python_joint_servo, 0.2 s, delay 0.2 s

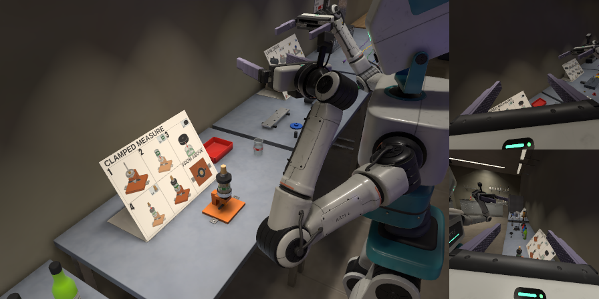R joints 59 56 -5 89 -48 83 -32, 458 -254 540, 24 97 -7, 97 -25 -4, 128. L joints 67 57 5 136 -93 80 28, 385 185 583, 79 -61 -7, -62 -78 -8, 128. Torso joints 391. Base. Camera 64 990 871, 41 -74 -53, -88 -47 -3
right.servo_j([1.028, 0.977, -0.090, 1.550, -0.834, 1.451, -0.560])
right.gripper.move(0.128)
left.servo_j([1.170, 0.989, 0.088, 2.376, -1.617, 1.390, 0.496])
left.gripper.move(0.128)
torso.move(0.391)
base.move(0.000, 0.000, 0.000)

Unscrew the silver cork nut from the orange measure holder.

right.servo_j([1.020, 0.985, -0.103, 1.570, -0.849, 1.439, -0.544])
left.servo_j([1.184, 0.991, 0.055, 2.366, -1.614, 1.398, 0.449])
